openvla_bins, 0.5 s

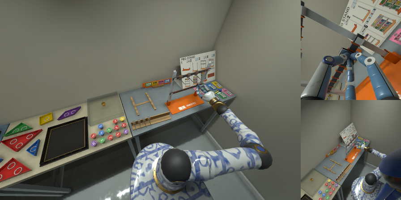R 395 -102 877, -38 -70 61, -4 67 74, 0, tips 0 -10 146, 6 3 146, -6 2 146. Base. Head -22 48. Camera 738, 0 -67 -74

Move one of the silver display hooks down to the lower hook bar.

129 132 131 128 128 128 0 128 126 129 129 128 129 127 129 130 128 128 128 128 128
